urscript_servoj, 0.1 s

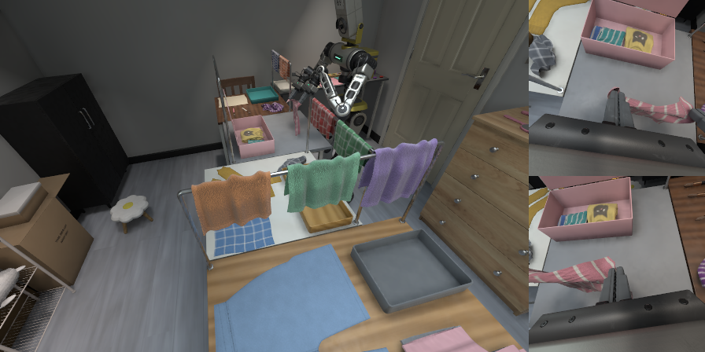R joints 23 23 -48 135 5 -100 45, 399 -77 992, 66 12 -74, 19 -98 1, 2. L joints 38 28 -49 139 21 -115 61, 393 118 1035, 61 0 -80, -1 -100 0, 1. Torso joints 486. Base. Camera 885 1452 1583, -12 -76 -64, -98 21 -6
servoj([0.3993, 0.4032, -0.8331, 2.3604, 0.0910, -1.7496, 0.7789]) # right
rq_move(251) # right
servoj([0.6548, 0.4942, -0.8465, 2.4222, 0.3621, -2.0119, 1.0655]) # left
rq_move(254) # left
set_torso([0.486])
set_base([0.000, 0.000, 0.0000])

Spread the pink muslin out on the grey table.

servoj([0.4030, 0.4053, -0.8254, 2.3617, 0.1041, -1.7497, 0.7728]) # right
rq_move(247) # right
servoj([0.6869, 0.5127, -0.8760, 2.4247, 0.3884, -2.0093, 1.1066]) # left
rq_move(255) # left
